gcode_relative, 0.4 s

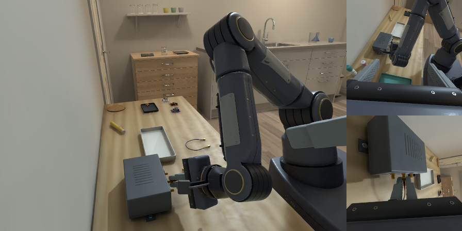R 474 -186 47, 39 -78 -49, -3 -54 84, 7. L 376 113 332, 2 -83 -56, -99 -8 8, 110. Camera 606 258 431, -27 -88 -39, -95 30 -3

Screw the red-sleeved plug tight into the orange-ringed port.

T1 G91 G1 X0.0 Y-2.1 Z0.2 A28.6 B-1.2 C-0.7 S0.4
T2 G91 G1 X-0.3 Y-0.4 Z0.1
